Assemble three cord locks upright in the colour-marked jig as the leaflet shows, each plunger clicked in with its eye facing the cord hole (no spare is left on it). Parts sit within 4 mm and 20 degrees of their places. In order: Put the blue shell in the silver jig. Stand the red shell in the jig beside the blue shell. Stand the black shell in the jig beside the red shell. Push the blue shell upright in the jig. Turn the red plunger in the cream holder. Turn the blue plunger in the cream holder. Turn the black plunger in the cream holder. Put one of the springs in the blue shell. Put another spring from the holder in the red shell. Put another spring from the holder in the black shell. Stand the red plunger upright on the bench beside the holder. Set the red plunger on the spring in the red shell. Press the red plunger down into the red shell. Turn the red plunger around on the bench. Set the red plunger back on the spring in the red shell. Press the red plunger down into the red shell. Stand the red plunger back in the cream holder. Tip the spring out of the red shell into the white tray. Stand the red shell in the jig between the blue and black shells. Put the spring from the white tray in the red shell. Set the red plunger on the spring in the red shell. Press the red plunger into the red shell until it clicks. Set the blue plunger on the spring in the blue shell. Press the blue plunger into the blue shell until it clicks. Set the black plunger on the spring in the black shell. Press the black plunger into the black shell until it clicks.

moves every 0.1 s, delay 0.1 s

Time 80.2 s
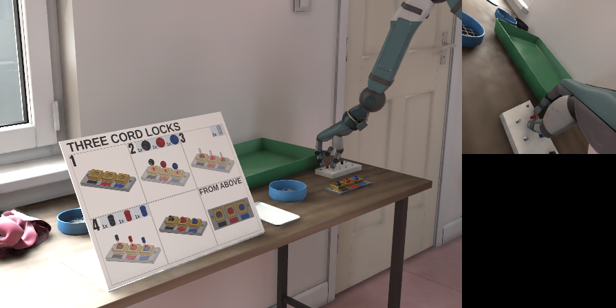C515 R572633706497600501408497538005t515532624i516561625m506544574e638502683

Rt501504500i500497500
hold
Rt500504500
Rt500504500i500497500
Ri500497500
Rt500504500
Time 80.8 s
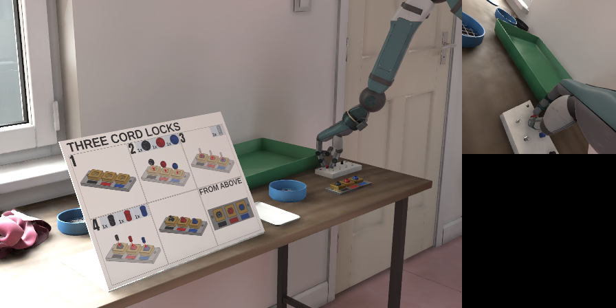C515 R572633706497600501408497538000t515536624i516558625m506544574e638502683

Rt500502499i500499499m500500499
Rm500500498
Rt500503499i500497499m500500497
hold
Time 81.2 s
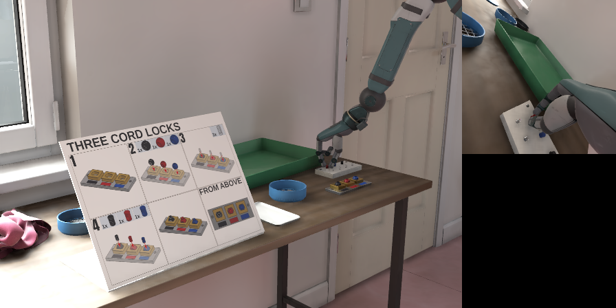C515 R572633706497600501408497538000t515537624i516558625m506544573e638502683

hold
hold
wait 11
Rt500502499i500498499m500500501
Rt500497500i500503500m500500502
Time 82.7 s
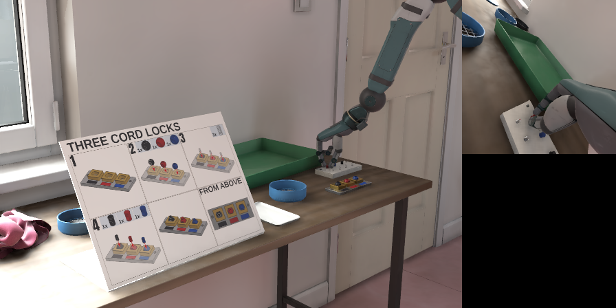C515 R572633706497600501408497538000t515537624i516557625m506544571e638502683

Rt500495500i500505500m500500503
Rm500501503
Rm500501503
Rt501498500i499501500
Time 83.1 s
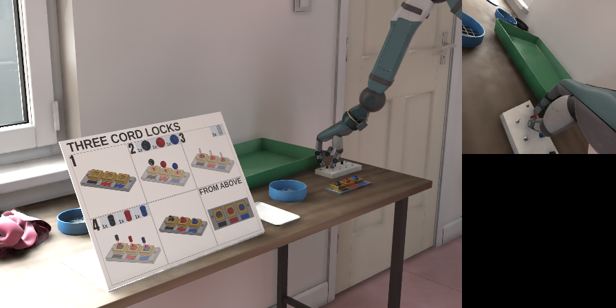C515 R572633706497600501408497538005t515533624i516562625m506545575e638502683

Rm500500502
Rt501501500i500498500m500500502
Rt501505500i501495500
Rt501507500i501493500
Rt500507499i501493499
Rm500500501
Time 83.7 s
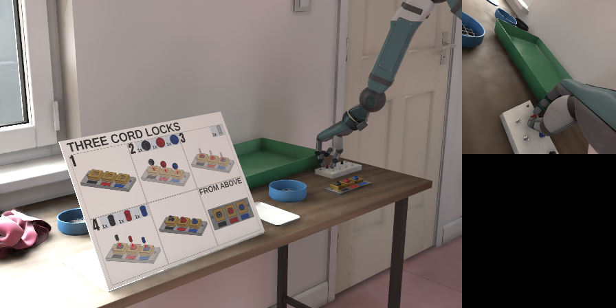C515 R572633706497600501408497538001t516536624i516558625m506545577e638502683

Rt498504499
hold
Ri501497499
Rt499504499i502496499
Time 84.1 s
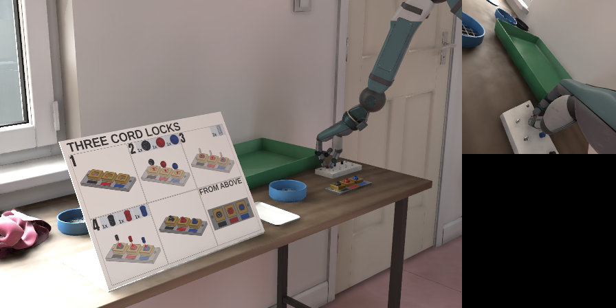C515 R572633706497600501408497538000t515537624i516557625m506544578e638502683

Rt498504499
Ri502496499
hold
Rt499500500i501500500m500501501
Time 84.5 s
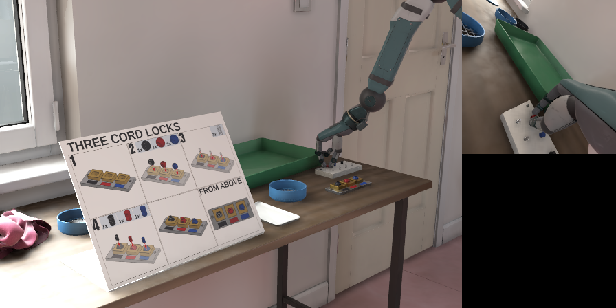C515 R572633706497600501408497538000t512538624i518557625m506544578e638502683

Rt499497500i502503500
Rt498495500i503504500
Ri501504500
Rt501496500i498503500
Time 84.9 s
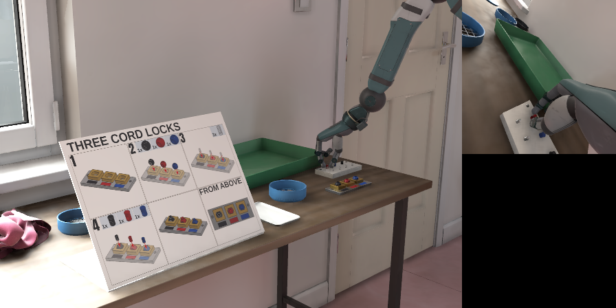C515 R572633706497600501408497538001t511536624i520559625m506545579e638502683

Rt504498501i496502500
Rt505498501i495501500
Rt505500500i497499500
Rt503503499i499497499
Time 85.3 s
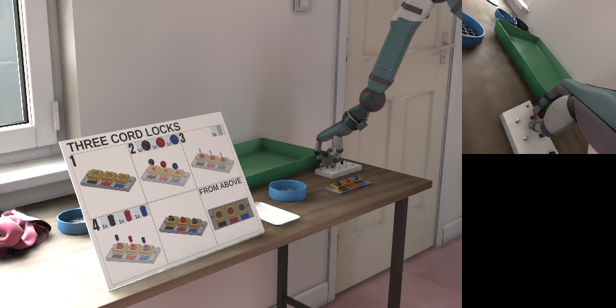C515 R572632706497600501408497538006t513533624i517562625m506545579e638502683

Rt501506499i500494499
Rt501507499i501493499
Rt499505500
hold
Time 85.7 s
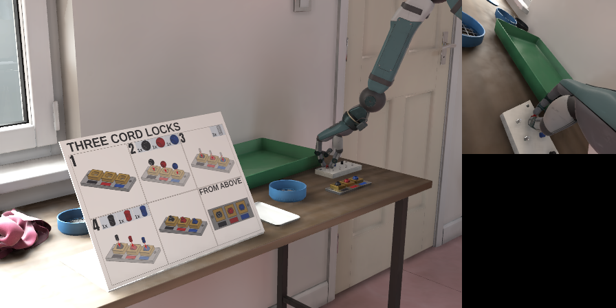C515 R572633706497600501408497538000t516537624i516557625m506545579e638502683

hold
hold
hold
hold
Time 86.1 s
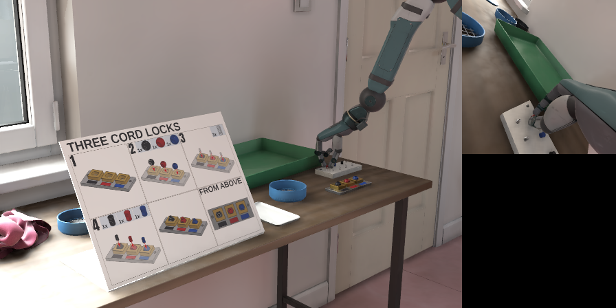C515 R572632706497600501408497538000t515537625i516557625m506545579e638502683

Rt499503499
hold
hold
Rt499498500i500501500
Rt499495500i501504500
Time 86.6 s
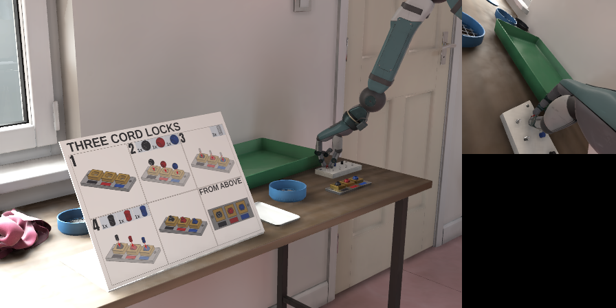C515 R572632706497600501408497538000t515537624i516557625m506545579e638502683

Ri501505500
Rt500496500i500504500
Rt501498500i499502500
Rt502498500i498501500
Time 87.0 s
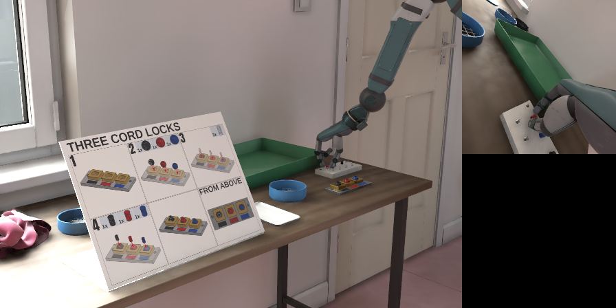C515 R572633706497600501408497538006t514533624i517562625m506545579e638502683

Rt502500500i499499500
Rt502502500i500497500
Rt501505500i501495500
Rt501507499i501493499
Rt500506499
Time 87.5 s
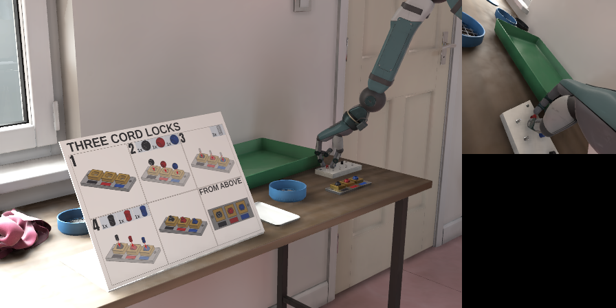C515 R572633706497600501408497538002t516535624i516559625m506545579e638502683

Ri500496499
hold
Rt499503499
hold
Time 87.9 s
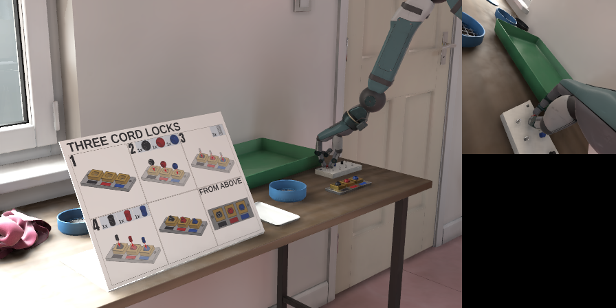C515 R572633706497600501408497538000t516537624i516557625m506545579e638502683

hold
hold
hold
hold
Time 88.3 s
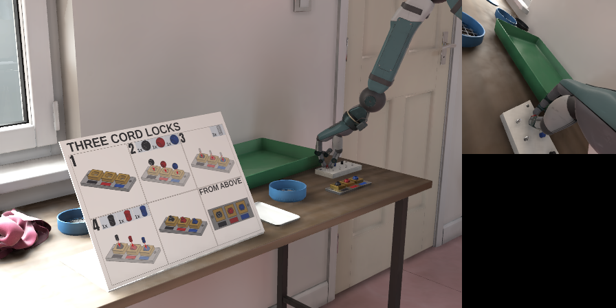C515 R572633706497600501408497538000t515537624i516557625m506545579e638502683

Rt500503500
Rt500499500i501500500
Rt500496500i501504500
Rt500495500i501505500
Ri500504500
hold
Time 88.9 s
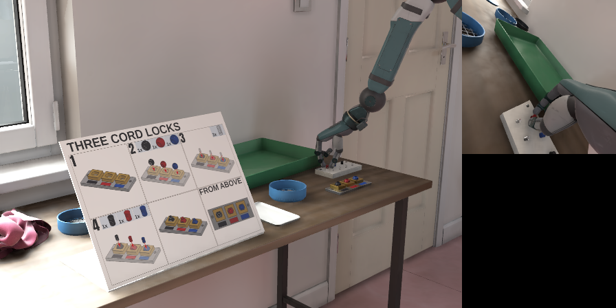C515 R572633706497600501408497538003t515535624i517560625m506545579e638502683

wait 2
Rm500500499
Ri499500500m500498496
Rm500498495
Ri499501500
Rt501503499i500497499m500499497
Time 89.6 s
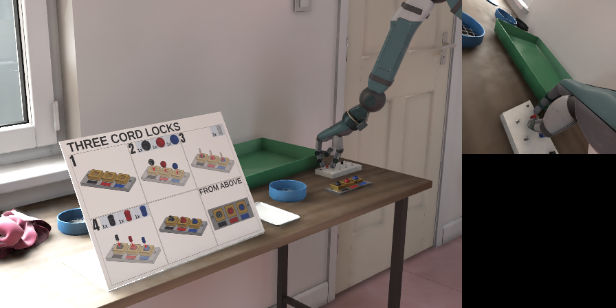C515 R572633706497600501408497538005t515533624i516562625m506544575e638502683

R500499500t501507498i501493498m500500497
R500496500t501511497i501489497m500500497
R500493500t501511497i501490497m500500497
R501493500t501508498i501493498m500500497
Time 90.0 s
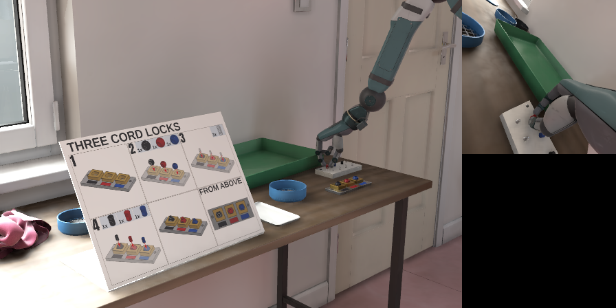C515 R572631706497600501408496538000t515538623i516557624m506544572e639501683

R502495501t500503499i500497499m500500497
R501497501t499491503i498508503m500500502
Rm500500502
Ri499507502
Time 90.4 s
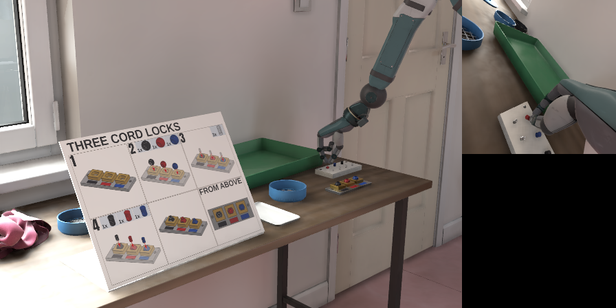C515 R573630706497600501408497538000t515538623i516556624m507544571e639499683

Rm500500502
Rt500499500i500500499
R504500504500501500500t501499500i500501500m500500502
R511499509500503500500
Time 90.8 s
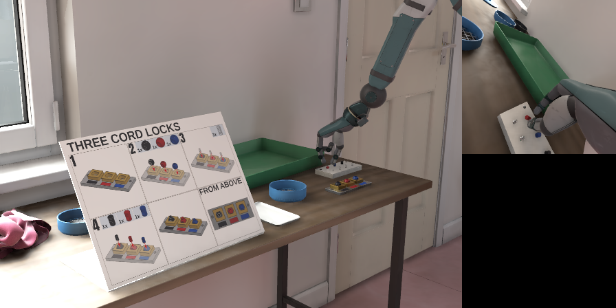C515 R573630706497600501408497538004t515533625i516560625m507544573e640499683

R514501512500503500500t500499500
R514504512500503500500
R510506509500502500500
R505508505500501500500
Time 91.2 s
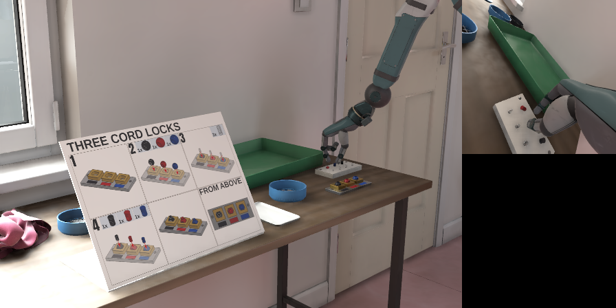C515 R578630710497600502409496542005t515532625i516561625m507544574e641499685

R502506501
R500503500
hold
hold
R499500501499500498500
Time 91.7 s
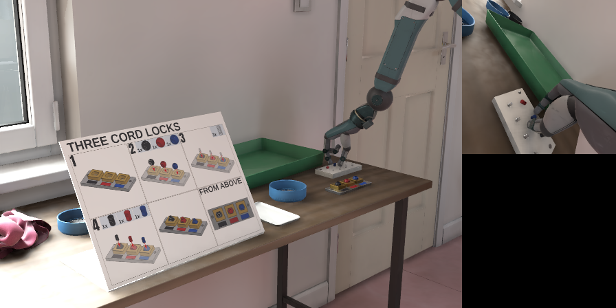C515 R579632711497600502410496543005t515532625i516561625m507544574e640500686

R499500501498500497500
hold
hold
hold
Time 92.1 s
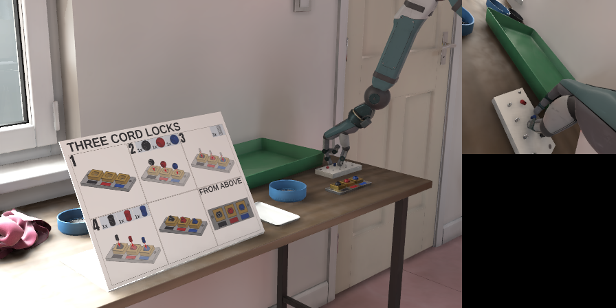C515 R579632711500600500410500543005t515532625i516561625m507544574e640500686

Rt500506500i500495500
hold
Rt500506500i500495500
Rt500506500i501494500
Rt500503499i500497499
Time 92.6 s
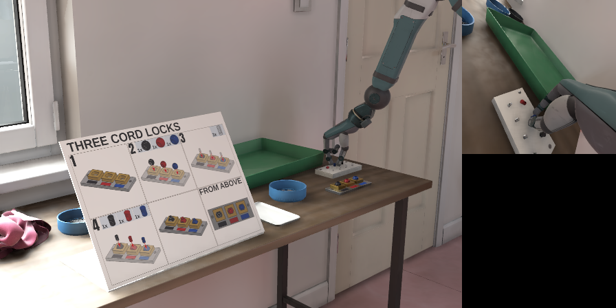C515 R579632711500600500410500543000t515537625i516558626m507544574e640500686

Rm500500498
Rm500500497
Rt501503499
hold
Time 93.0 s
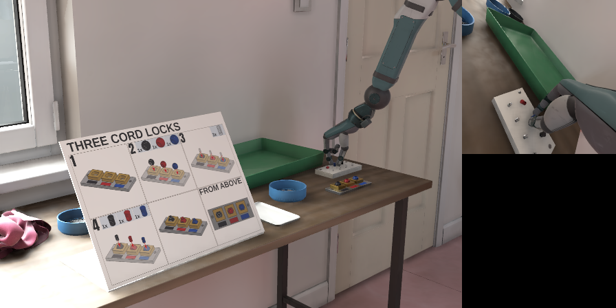C515 R579632711500600500410500543000t515537625i516557626m507544572e640500686

hold
hold
hold
hold
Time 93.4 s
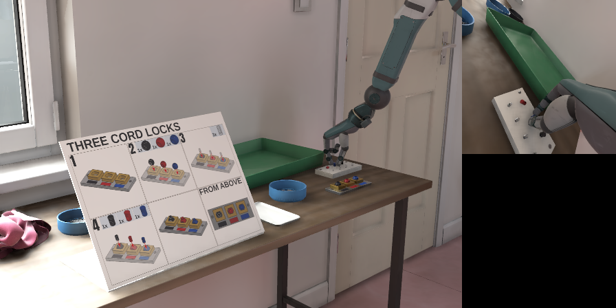C515 R579632711500600500410500543000t515537625i516557626m507544571e640500686

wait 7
Rt500500499i500500499m500500501
Rt500496500i500504500m500500503
Rt500495500i500505500
Rm500501503
Rt501498500m500501503
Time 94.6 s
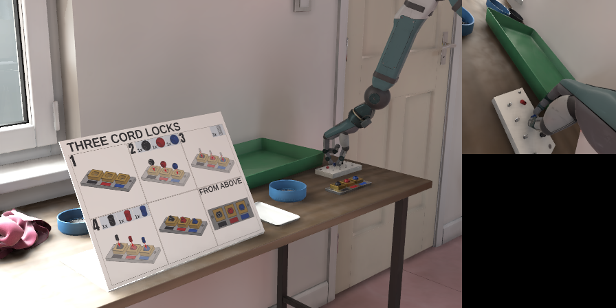C515 R579632711500600500410500543004t515533625i516561625m507544574e640500686

Ri499501500
Rt501501500i499499500m500500502
Rt501503500i500497500
Rt501506500i501494500m500500501
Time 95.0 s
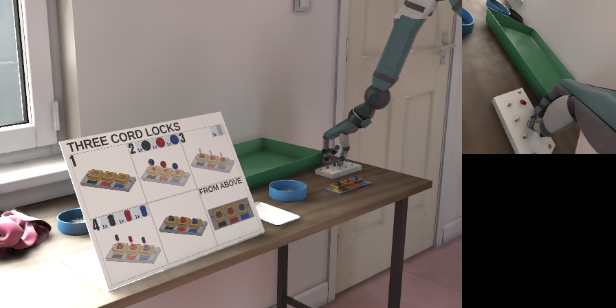C515 R579632711500600500410500543005t516533625i515561626m507544577e640500686

Rt500507499i501493499
Rt499506499i501494499m500501501
hold
hold
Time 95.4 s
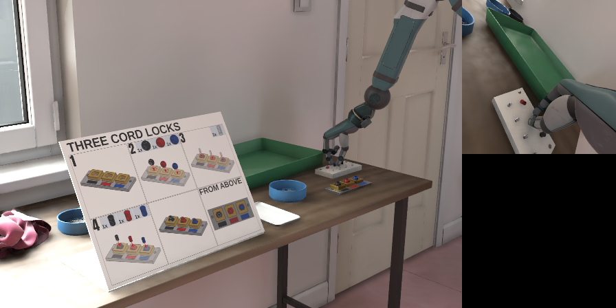C515 R579632711500600500410500543000t515537624i516557626m507545578e640500686

Rt499503499m500500501
Ri501496499
Rt498504499
Ri502496499
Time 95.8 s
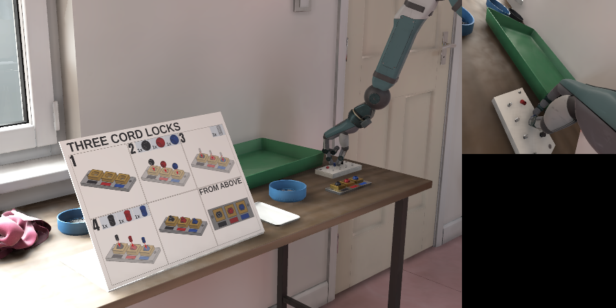C515 R579632711500600500410500543000t514537624i516557626m507545579e640500686

hold
hold
Rt499499500i501501500
Rt499496500i502504500
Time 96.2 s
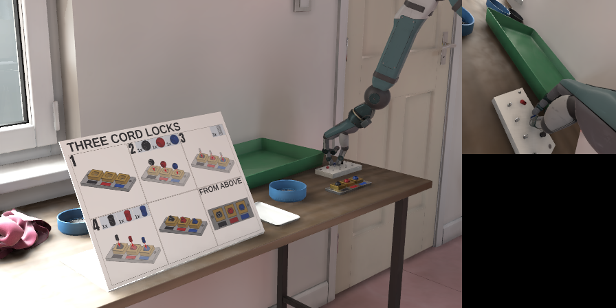C515 R579632711500600500410500543000t512538624i518557626m507545579e640500686

Rt499495500i502505500
Rt500496500i500504500
Rt502497500i498502500
Rt504499500i496501500
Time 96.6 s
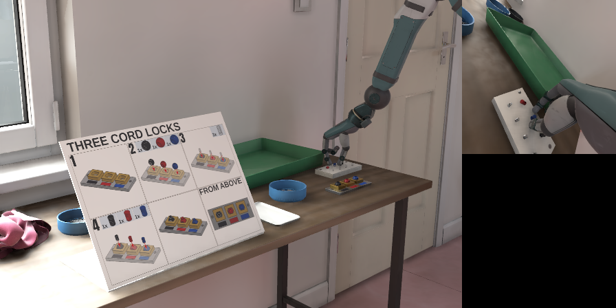C515 R579632711500600500410500543005t512533624i519562626m507545579e640500686

Rt504499500
Rt503502500i498498500
Rt501505500i499495500
Rt500507499i500493499
